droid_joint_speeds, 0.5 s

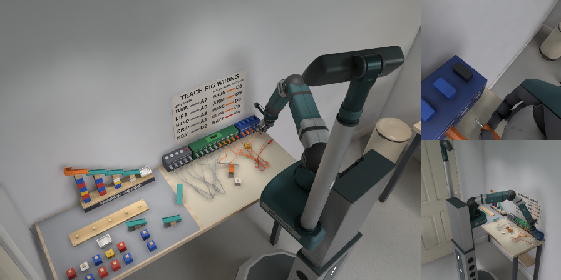R joints 33 74 76 13 64, 590 -296 37, 26 47 -84, 4 -88 -48, 0, tips 20 35 107, 19 55 107, 7 45 62. Torso joints 796. Base. Camera -348 838 1449, 53 -45 -71, -63 -77 1

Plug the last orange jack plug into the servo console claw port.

[-0.02, 0.11, -0.31, 0.38, 0.09, 1.00, 0.000, 0.000, 0.000, 0.000, 0.000, 0.000, 0.000, 0.000, 0.000, 0.000, 0.000, 0.000, 0.000]
